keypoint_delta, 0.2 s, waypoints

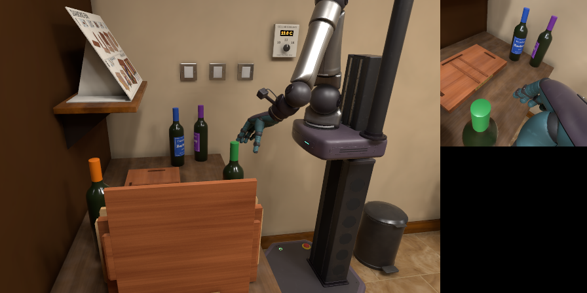R 101 345 909, -36 92 -17, -42 1 91, 96, tips 15 -9 124, 21 102 125, 4 103 125, -13 102 122, -27 98 106. Base. Camera 631, 1 37 93, 100 -2 0

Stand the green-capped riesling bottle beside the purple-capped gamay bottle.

R495519497498499499498498499t500499500i500500500m500500500r500500500l499503498 B500500500
